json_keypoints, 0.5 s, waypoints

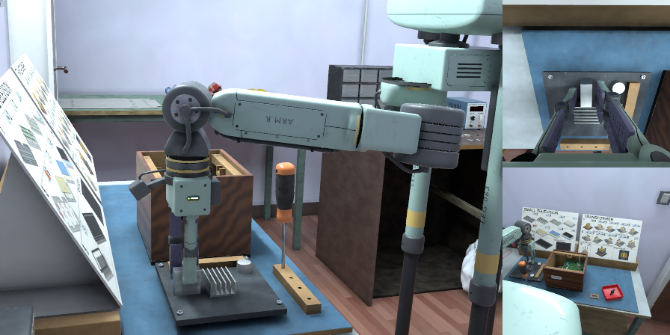R 733 265 73, 0 0 -100, 4 -100 0, 31. Base. Camera 868 1120 441, -25 -94 -24, -97 25 4
{"arm": {"points": [733.4, 264.8, 193.4, 732.2, 290.7, 73.5, 734.2, 239.7, 73.3]}, "base": [0.0, 0.0, 0.000]}

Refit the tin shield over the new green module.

{"arm": {"points": [733.3, 264.6, 187.0, 732.8, 275.1, 67.0, 733.5, 255.0, 66.9]}, "base": [-0.1, 0.1, 0.000]}
